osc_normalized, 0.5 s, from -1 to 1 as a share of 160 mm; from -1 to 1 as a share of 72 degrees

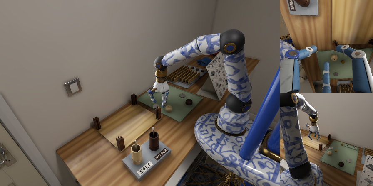R 424 163 209, -1 0 -100, 83 -55 -1, 58, tips 0 -38 146, 32 18 147, -32 19 146. Base. Camera -47 794 812, 59 -58 -56, -72 -69 -6

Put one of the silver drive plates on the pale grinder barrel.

[0.467, -0.429, -0.315, 0.002, -0.007, 0.020, 0.17, 0.000, 0.000, 0.000, 0.000, 0.000, 0.000, 0.000, 0.000, 0.000, 0.000, 0.000, 0.000]
